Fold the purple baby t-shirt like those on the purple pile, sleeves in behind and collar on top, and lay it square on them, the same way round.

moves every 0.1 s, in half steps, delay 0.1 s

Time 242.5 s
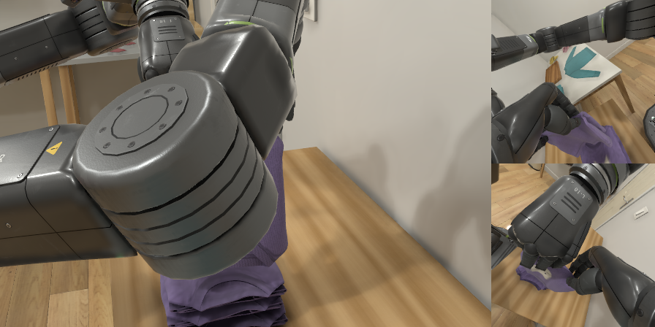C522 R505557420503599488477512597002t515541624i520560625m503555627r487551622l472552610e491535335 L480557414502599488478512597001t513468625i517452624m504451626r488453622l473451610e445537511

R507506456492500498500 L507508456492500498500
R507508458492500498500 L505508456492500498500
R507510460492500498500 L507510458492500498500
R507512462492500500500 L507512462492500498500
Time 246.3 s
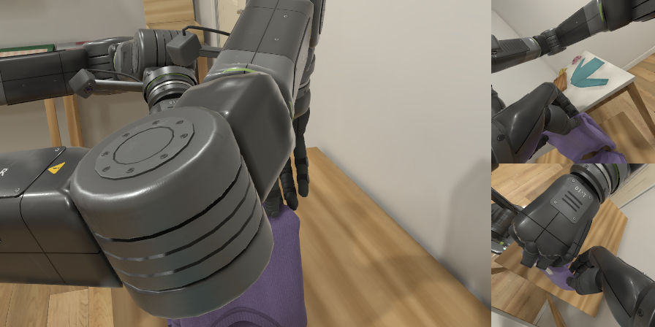C522 R507576410508594465479535591002t515541624i520560625m503555627r487551622l472552610e490539333 L483576404508593465479536591001t513468625i517452624m504451626r488453622l473451610e447556513

R491500528 L491502526496500500500
R491500526498500500500 L491502526e485506526
R491502526e507490522 L491502526
R491502526496500500500 L493502526498500500500
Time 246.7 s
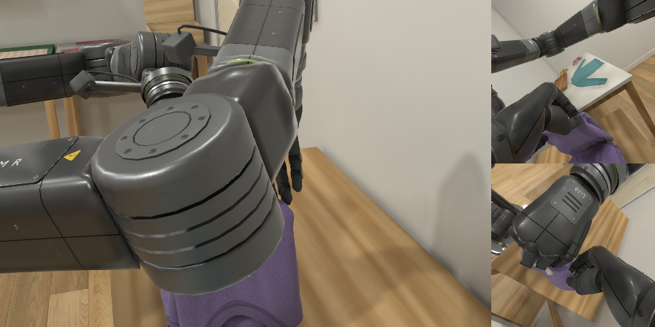C522 R506577415509593464479537590002t515541624i520560625m503555627r487551622l472552610e492538337 L481577409508593463479537590001t513468625i517452624m504451626r488453622l473451610e444558517

R491500526 L491502526
R491502524496500498500 L491502524496500500500
R493502522 L493500524
R493500520 L493502522498500498500
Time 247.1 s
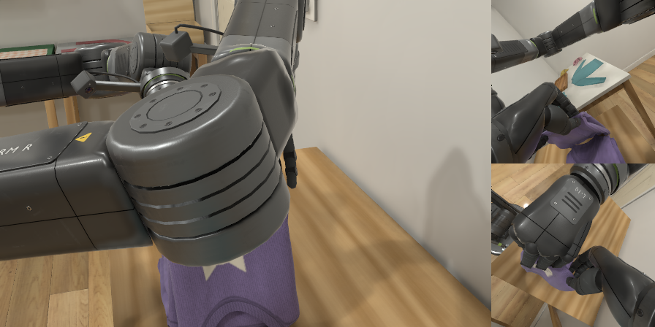C522 R505577420509592462479539589002t515541624i520560625m503555627r487551622l472552610e494537342 L480578414508592462479539590001t513468625i517452624m504451626r488453622l473451610e440560522

R493500520498500500500 L491502520
R493500518 L494502516498500500500
R496500516 L496500514
R496500508 L496500510498500500500
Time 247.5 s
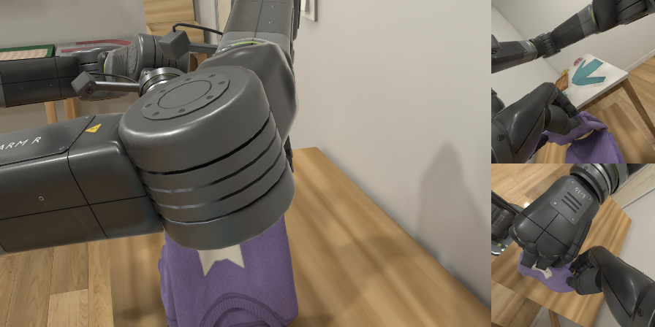C522 R504578423509592461479540589002t515541624i520560625m503555627r487551622l472552610e495536346 L479578417509592461479540589001t513468625i517452624m504451626r488453622l473451610e438562525

hold
hold
hold
R498498502
hold
